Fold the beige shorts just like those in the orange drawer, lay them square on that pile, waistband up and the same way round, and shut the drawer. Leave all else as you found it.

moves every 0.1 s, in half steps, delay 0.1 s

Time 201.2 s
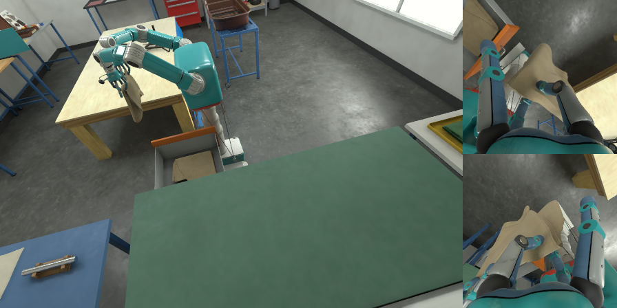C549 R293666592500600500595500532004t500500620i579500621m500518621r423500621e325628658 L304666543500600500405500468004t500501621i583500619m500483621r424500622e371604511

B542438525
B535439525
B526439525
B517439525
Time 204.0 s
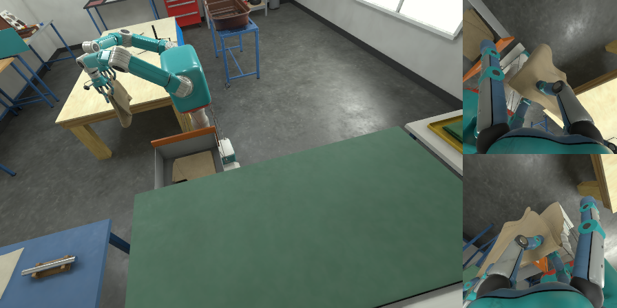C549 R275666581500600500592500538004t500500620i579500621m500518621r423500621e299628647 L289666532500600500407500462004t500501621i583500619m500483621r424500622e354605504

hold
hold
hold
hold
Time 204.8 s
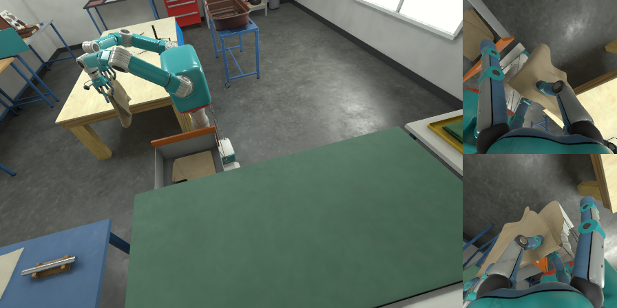C549 R275666581500600500592500538004t500500620i579500621m500518621r423500621e299628647 L289666532500600500407500462004t500501621i583500619m500483621r424500622e354605504

hold
hold
hold
hold
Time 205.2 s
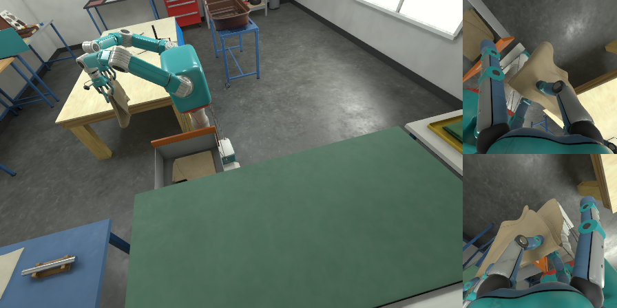C549 R275666581500600500592500538004t500500620i579500621m500518621r423500621e299628647 L289666532500600500407500462004t500501621i583500619m500483621r424500622e354605504

hold
hold
hold
hold
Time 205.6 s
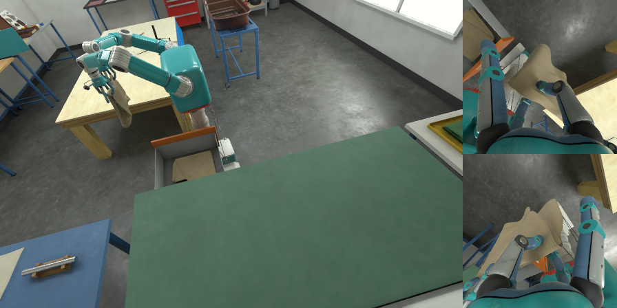C549 R275666580500600500592500538004t500500620i579500621m500518621r423500621e298628647 L289666532500600500407500462004t500501621i583500619m500483621r424500622e354605504

hold
L502496501
hold
hold
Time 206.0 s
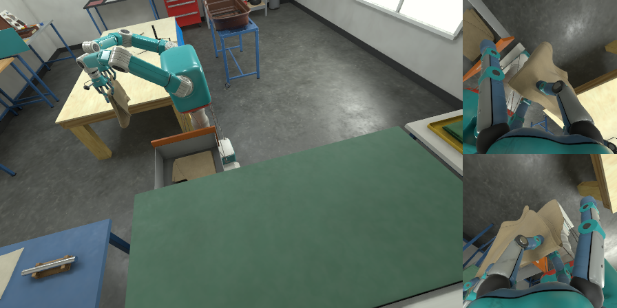C549 R275666580500600500592500538004t500500620i579500621m500518621r423500621e298628647 L289666532500600500407500462004t500501621i583500619m500483621r424500622e354605504

hold
hold
hold
B501500504
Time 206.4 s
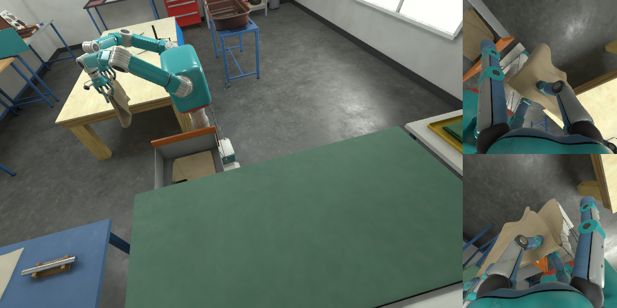C549 R275666580500600500592500538004t500500620i579500621m500518621r423500621e298628647 L289666532500600500407500462004t500501621i583500619m500483621r424500622e354605504

B501500510
B501500518
R506496502 B502500524
B503501531
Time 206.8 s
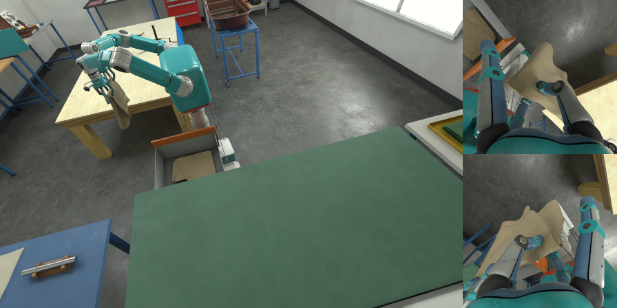C549 R275666576500600500591500542005t500500620i579500621m500518621r423500621e296628645 L290666529500600500409500459004t500501621i583500619m500483621r424500622e356605503

R500498500 B503502538
B504504543
R503496499 L503496499 B505505548
L503496499 B505507552
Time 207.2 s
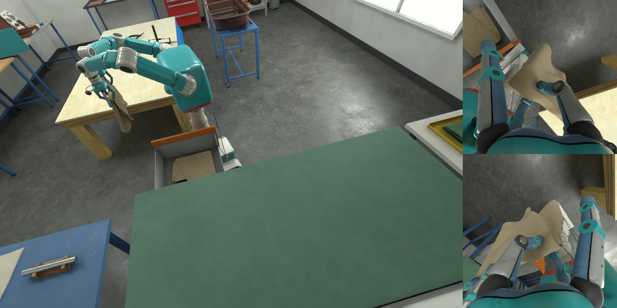C549 R275666562500600500585500552004t500500620i579500621m500518621r423500621e289628634 L297666517500600500414500448004t500501621i583500619m500483621r424500622e364605499

B506509556
L503496499 B506511560
R501498498 B507514561
B507516565
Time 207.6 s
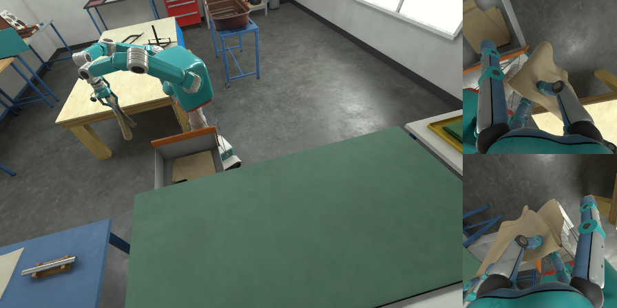C549 R279666540500600500574500567004t500500620i579500621m500518621r423500621e280628614 L309666500500600500426500433004t500501621i583500619m500483621r424500622e378604495

R503496500500498500500 B508519566
R500496500 B510521569
B511524569
B511527564
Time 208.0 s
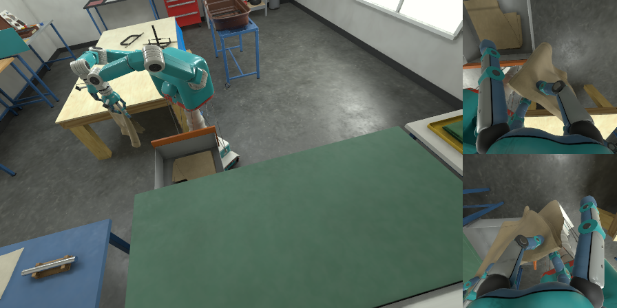C549 R291666513500600500555500584004t500500620i579500621m500518621r423500621e274628586 L330666481500600500444500417004t500501621i583500619m500483621r424500622e397604494

L501496502 B511530562
B511533562
L502498499 B511535563
B510538563
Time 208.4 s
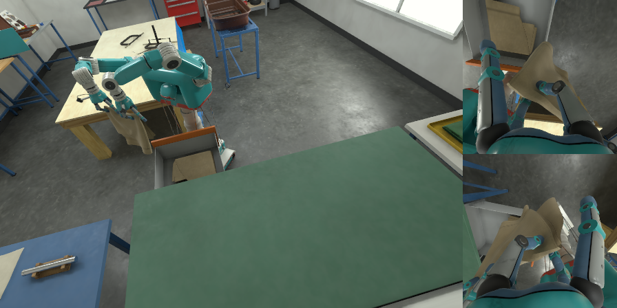C549 R308666488500600500532500595004t500500620i579500621m500518621r423500621e273628554 L353666467500600500467500406004t500501621i583500619m500483621r424500622e416604496

R503498501 B510541561
B509544558
B509547556
B508550554
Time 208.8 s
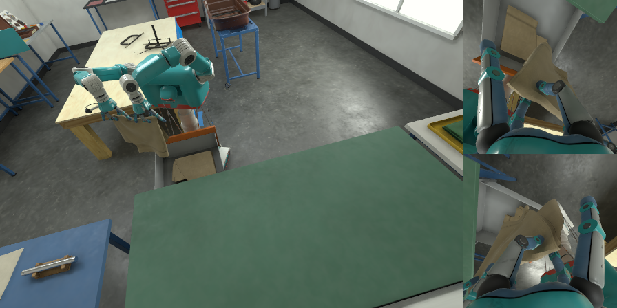C549 R329666468500600500508500600004t500500620i579500621m500518621r423500621e280628523 L379666458500600500491500400004t500501621i583500619m500483621r424500622e432604502

B508552550
B507555546
B506558542
R500496502 B505560537
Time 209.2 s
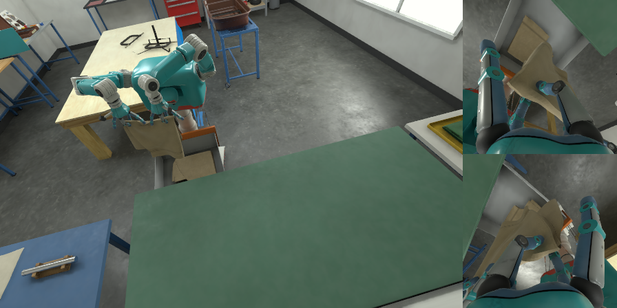C549 R352666455500600500487500599004t500500620i579500621m500518621r423500621e292628498 L402666455500600500512500401004t500501621i583500619m500483621r424500622e445605510

B504562531
B503565526
B503567521
B502568515
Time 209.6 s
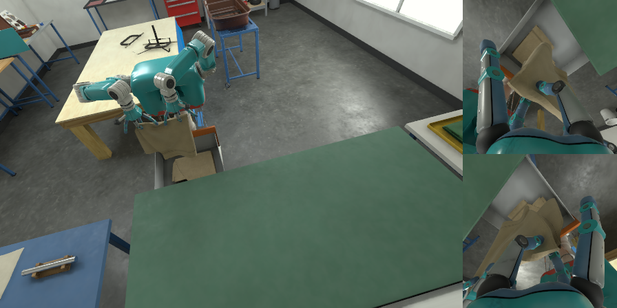C549 R369666447500600500472500596004t500500620i579500621m500518621r423500621e304628480 L419666456500600500527500404004t500501621i583500619m500483621r424500622e454605517

B500570509
R497496504 B499571502
B498573495
B497574488
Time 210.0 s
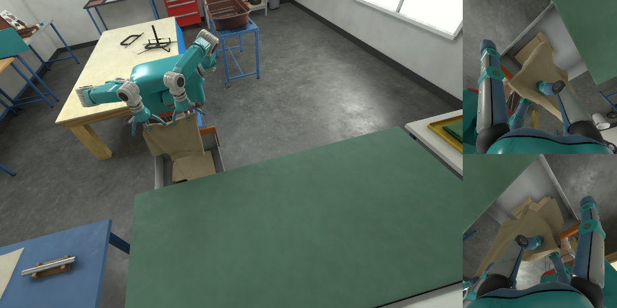C549 R379666444500600500465500594004t500500620i579500621m500518621r423500621e313628470 L427666456500600500534500406004t500501621i583500619m500483621r424500622e458604521

R491494502500502500500
R499496504
hold
hold
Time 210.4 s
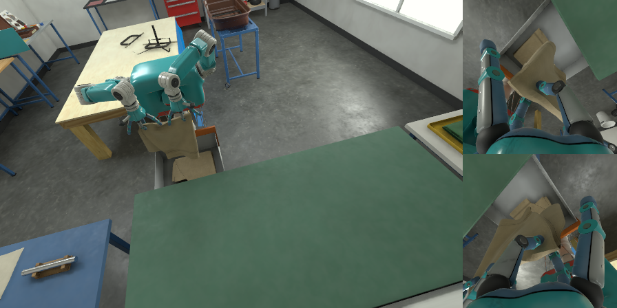C549 R375666446500600500467500595004t500500620i579500621m500518621r423500621e309628475 L424666457500600500532500405004t500501621i583500619m500483621r424500622e456604519

hold
hold
L492494506m500517491
hold
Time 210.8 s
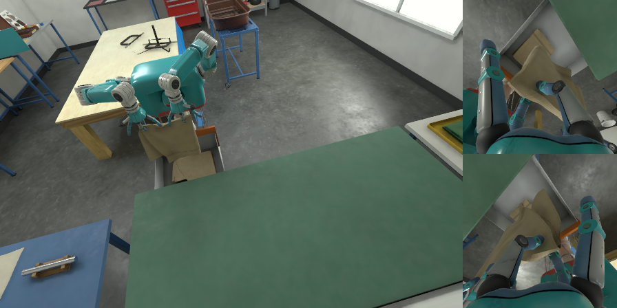C549 R371666445500600501472499596004t500500620i579500621m500518621r423500621e309628475 L420666454500600500528500404004t500501621i583500619m500483621r424500622e456605517

L510496502
hold
R496498499 L496498499 B499501483
R480494499500504500500 L480496497500504498500
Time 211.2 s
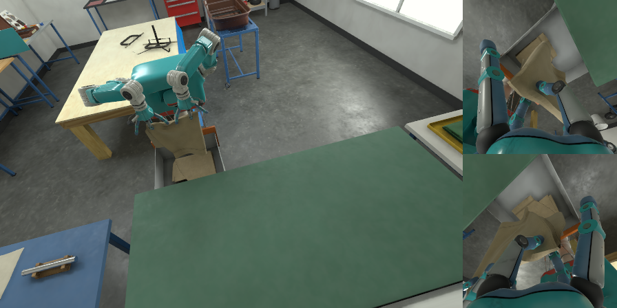C549 R381667445499600501464499593004t500500620i579500621m500518621r424500621e315628470 L430666457500600500535500406004t500501621i583500619m500483621r425500622e459605523

R477492511 L477490501498504498500
L493496503
R507500497 L508500500500498500500
R510498500500498500500 L509496506500496500500
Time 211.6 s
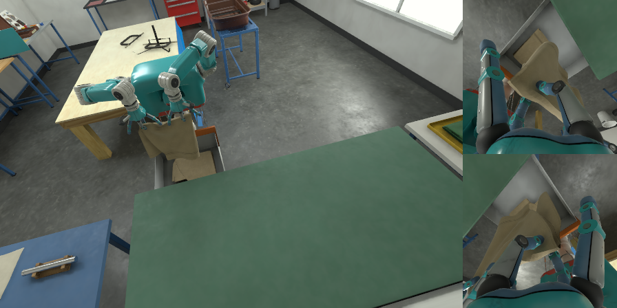C549 R373666446499600501470499595004t500500620i579500621m500518621r424500622e308627475 L422666455501600500529500404004t500501621i583500619m500483621r425500622e455605519

R509494506 L508492510
R507494504498498500500 L507494505
R504498499500498500500 L504498501500498500500
L502498502
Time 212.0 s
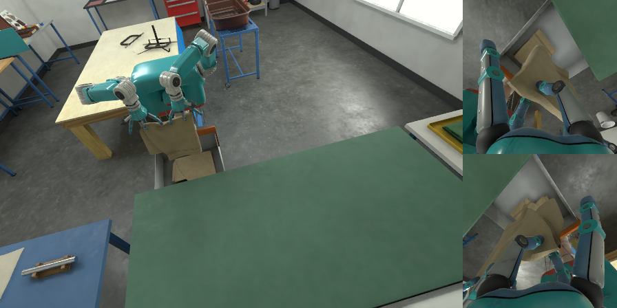C549 R374666446500600500469500595004t500500620i579500621m500518621r424500622e310628475 L423666456501600500530500405004t500501621i583500619m500483621r425500622e457604520

L501496504
hold
hold
R500496502
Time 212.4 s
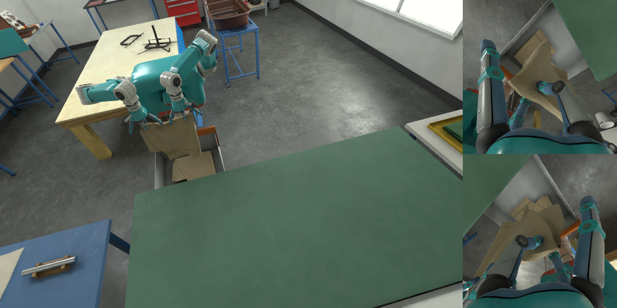C549 R375666446500600501469499595004t500500620i579500621m500518621r424500622e310628475 L424666456501600500531500405004t500501621i583500619m500483621r425500622e457604520

hold
hold
hold
hold
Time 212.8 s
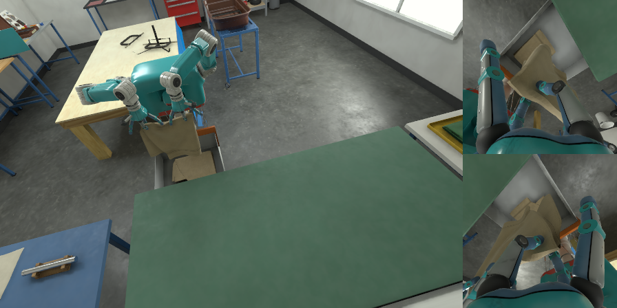C549 R375666446500600501469499595004t500500620i579500621m500518621r424500622e310628475 L424666456501600500531500405004t500501621i583500619m500483621r425500622e457604520

hold
hold
hold
hold
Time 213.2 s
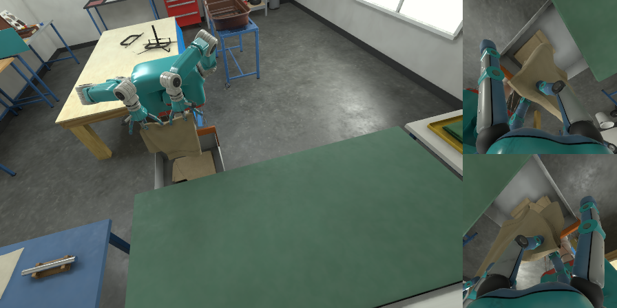C549 R375666446499600501469499595004t500500620i579500621m500518621r424500622e310628475 L424666456501600500531500405004t500501621i583500619m500483621r425500622e457604520

hold
hold
hold
hold
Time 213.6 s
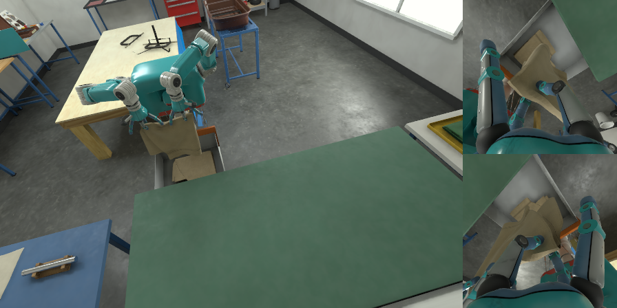C549 R375666446499600501468499595004t500500620i579500621m500518621r424500622e310628475 L424666456501600500531500405004t500501621i583500619m500483621r425500622e457604520

R498496502
hold
L498496502
hold
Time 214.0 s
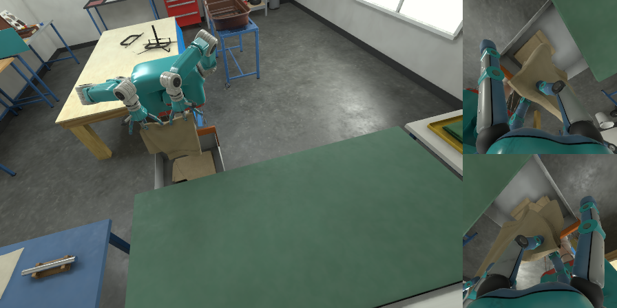C549 R375666446500600501468499595004t500500620i579500621m500518621r424500622e310628475 L424666456501600500531500405004t500501621i583500619m500483621r425500622e457604520

hold
hold
hold
hold
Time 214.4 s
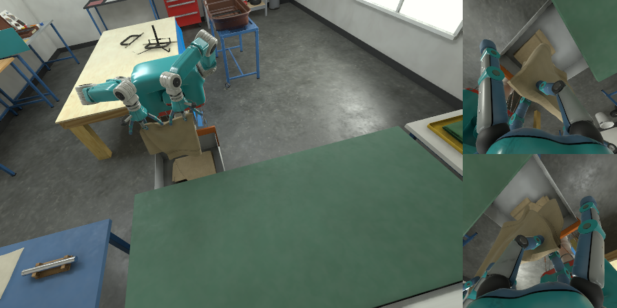C549 R375666446499600501468499595004t500500620i579500621m500518621r424500622e310628475 L423666456501600500531500405004t500501621i583500619m500483621r425500622e457605520

hold
hold
hold
hold
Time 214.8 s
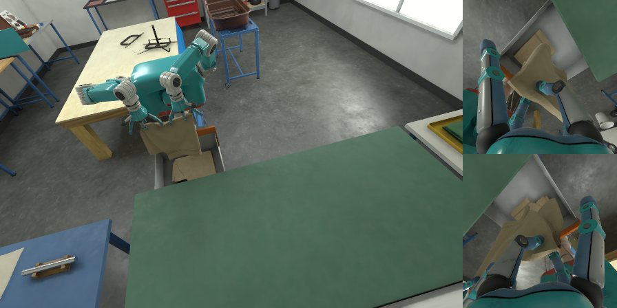C549 R375666446499600501468499595004t500500620i579500621m500518621r424500622e310628475 L423666456501600500531500405004t500501621i583500619m500483621r425500622e457605520

hold
hold
hold
hold
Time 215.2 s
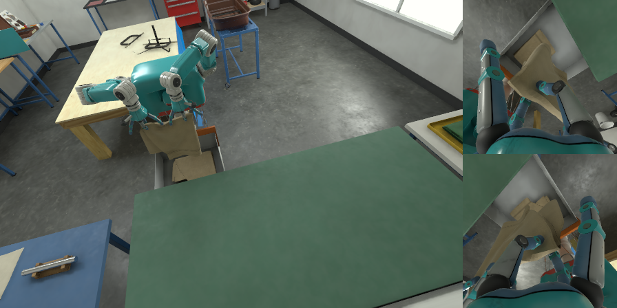C549 R375666446499600501468499595004t500500620i579500621m500518621r424500622e310628475 L423666456501600500531500405004t500501621i583500619m500483621r425500622e457605520

hold
hold
hold
hold
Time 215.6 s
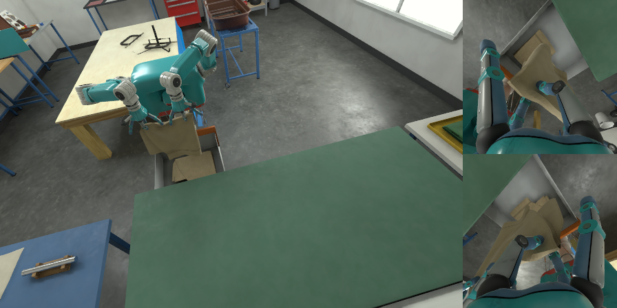C549 R375666446499600501468499595004t500500620i579500621m500518621r424500622e310628475 L423666456501600500531500405004t500501621i583500619m500483621r425500622e457605520

hold
hold
hold
hold
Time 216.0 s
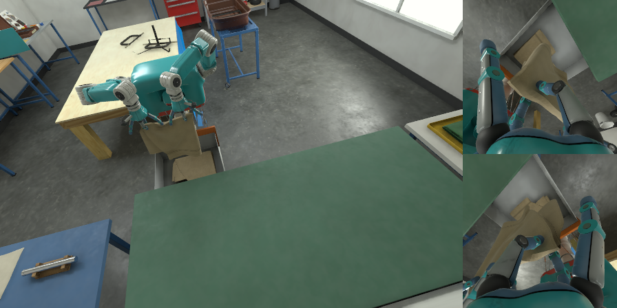C549 R375666446499600501468499595004t500500620i579500621m500518621r424500622e310628475 L423666456501600500531500405004t500501621i583500619m500483621r425500622e457605520

hold
hold
hold
hold
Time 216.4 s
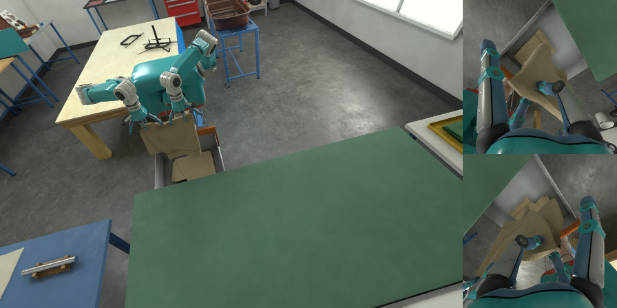C549 R375666446499600501468499595004t500500620i579500621m500518621r424500622e310628475 L423666456501600500531500405004t500501621i583500619m500483621r425500622e457605520

hold
hold
hold
hold
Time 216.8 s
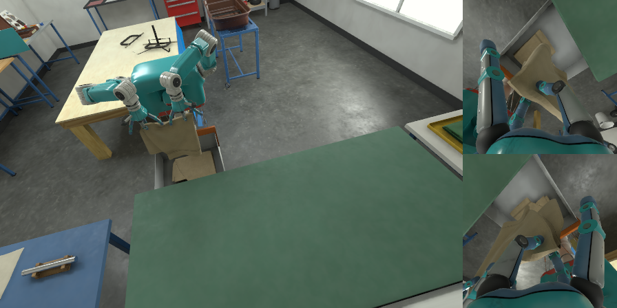C549 R375666446499600501468499595004t500500620i579500621m500518621r424500622e310628475 L423666456501600500531500405004t500501621i583500619m500483621r425500622e457605520

hold
hold
hold
hold
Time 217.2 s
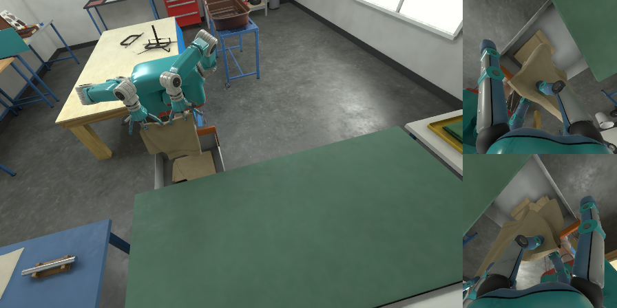C549 R375666446499600501468499595004t500500620i579500621m500518621r424500622e310628475 L423666456501600500531500405004t500501621i583500619m500483621r425500622e457605520

hold
hold
hold
hold
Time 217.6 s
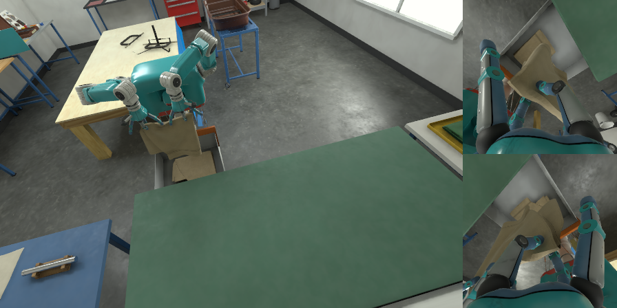C549 R375666446499600501468499595004t500500620i579500621m500518621r424500622e310628475 L423666456501600500531500405004t500501621i583500619m500483621r425500622e457605520

hold
hold
hold
hold
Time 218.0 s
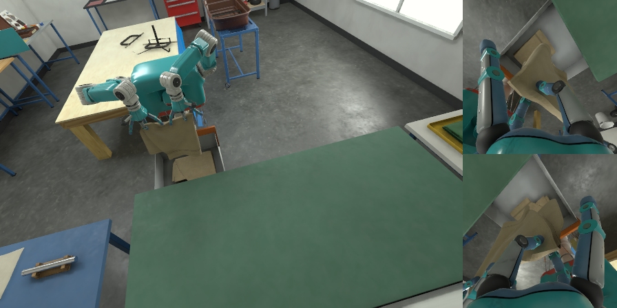C549 R375666446499600501468499595004t500500620i579500621m500518621r424500622e310628475 L423666456501600500531500405004t500501621i583500619m500483621r425500622e457605520

hold
hold
hold
hold
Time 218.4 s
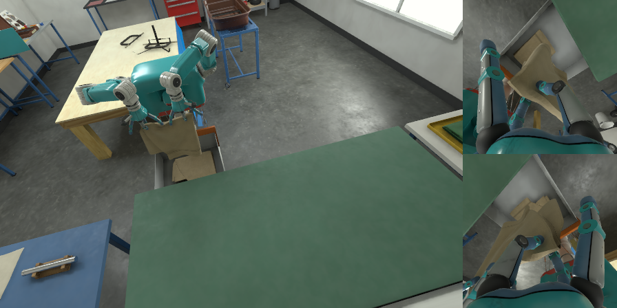C549 R375666446499600501468499595004t500500620i579500621m500518621r424500622e310628475 L423666456501600500531500405004t500501621i583500619m500483621r425500622e457605520

hold
hold
hold
hold
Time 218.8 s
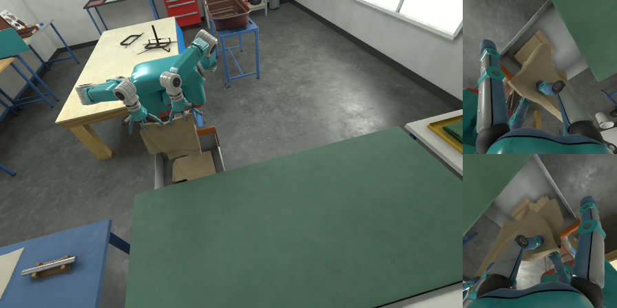C549 R375666446499600501468499595004t500500620i579500621m500518621r424500622e310628475 L423666456501600500531500405004t500501621i583500619m500483621r425500622e457605520

hold
hold
hold
hold
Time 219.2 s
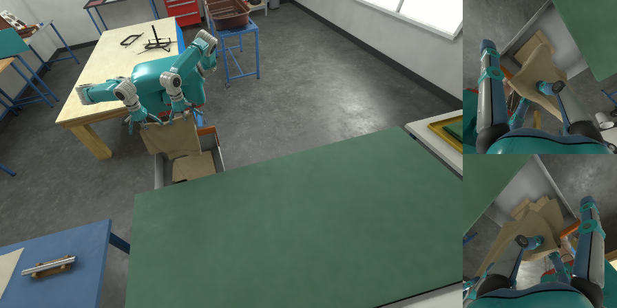C549 R375666446499600501468499595004t500500620i579500621m500518621r424500622e310628475 L423666456501600500531500405004t500501621i583500619m500483621r425500622e457605520

hold
hold
hold
hold
hold
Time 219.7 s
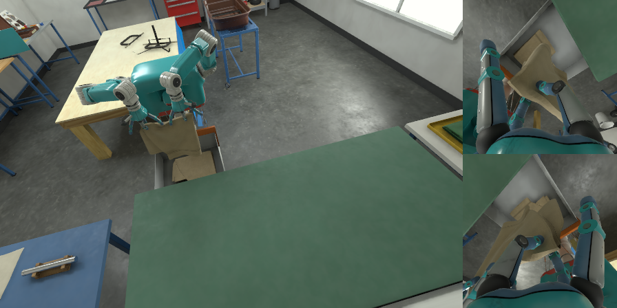C549 R375666446499600501468499595004t500500620i579500621m500518621r424500622e310628475 L424666456501600500531500405004t500501621i583500619m500483621r425500622e457605520

hold
hold
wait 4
R503516495498500500500 L505516497
R509534487496500499500 L508534489498500500500
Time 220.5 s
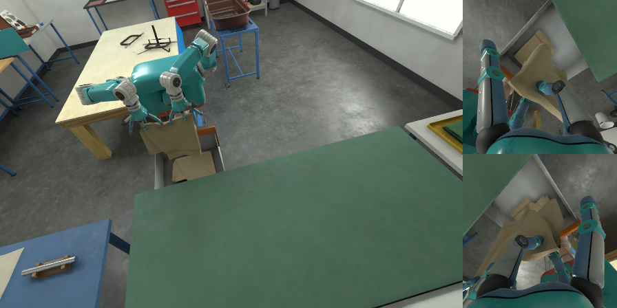C549 R375666446500600500468500595004t500500620i579500621m500518621r424500622e310628475 L424666456501600500531500405004t500501621i583500619m500483621r425500622e457605520

R511544484496500499500 L511544484496500499500
R509544484496500499500 L511542484
R509544485494498499500 L511542488496500501500
R509542485494498499500 L511542488494498501500
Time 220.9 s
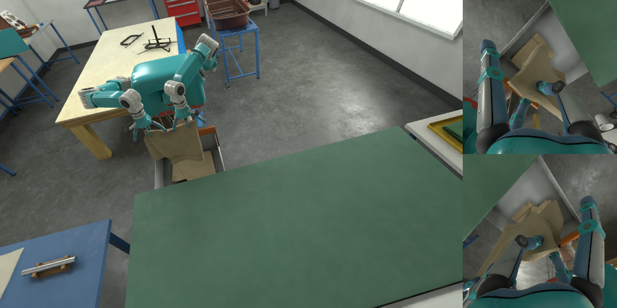C549 R377676442500600498468502595004t500500620i579500621m500518621r424500622e311632473 L426676453501600498531498405004t500501621i583500619m500483621r425500622e458608517

R509542484494500499500 L511542486
R510542482 L509542485496500499500
R509542484496500499500 L509542485496500499500
R509542485496498499500 L509544487496500499500
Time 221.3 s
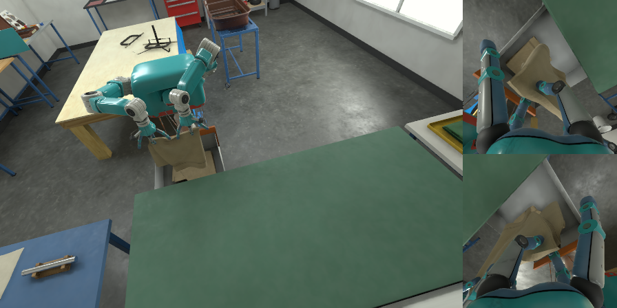C549 R379686438501600495468505595004t500500620i579500621m500518621r424500622e313637471 L428686449501600495532494405004t500501621i583500619m500483621r425500622e459612514

R509544485496498499500 L509544487496500499500
R507544483496500499500 L507542487496498499500e493518484
R505544485496500499500 L507542487496498499500
R505542485 L507542487
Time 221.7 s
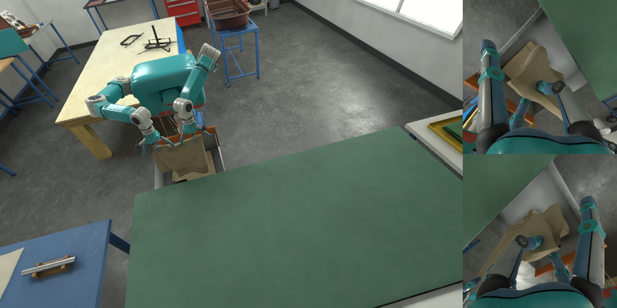C549 R381696434502600492467508594004t500500620i579500621m500518621r424500622e315642470 L430696446502600492533492406004t500501621i583500619m500483621r425500622e459616511

R507542485496498499500 L507544487496500499500
R507542485 L507544485
R507544485496500499500 L505542487496500499500
R507544485496500499500 L507542487496498499500
